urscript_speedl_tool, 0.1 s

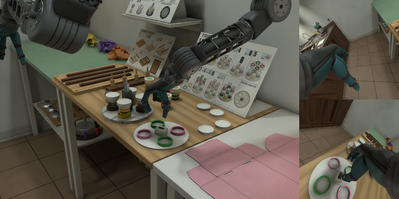R 19 460 944, 0 100 0, -80 0 60, 56, tips 15 11 124, 24 83 126, 6 82 125, -10 40 66. L -462 269 959, 0 100 0, 87 0 -50, 96, tips 15 12 123, 21 -106 124, 4 -106 125, -13 -107 122. Base. Camera 551, 0 40 92, 100 1 0

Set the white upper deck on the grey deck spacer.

speedl(in_tool([0.001, -0.053, 0.072, 0.02, 0.03, -0.09]), a=5) # right
rq_move(106) # right
set_thumb([0.000, 0.000, 0.000]) # right
set_index([0.000, 0.000, 0.000]) # right
set_middle([0.000, 0.000, 0.000]) # right
set_ring([0.000, 0.000, 0.000]) # right
speedl(in_tool([0.000, 0.000, 0.000, 0.00, 0.00, 0.00]), a=5) # left
rq_move(0) # left
set_thumb([0.000, 0.000, 0.000]) # left
set_index([0.000, 0.000, 0.000]) # left
set_middle([0.000, 0.000, 0.000]) # left
set_ring([0.000, 0.000, 0.000]) # left
set_base([0.000, 0.000, 0.00])
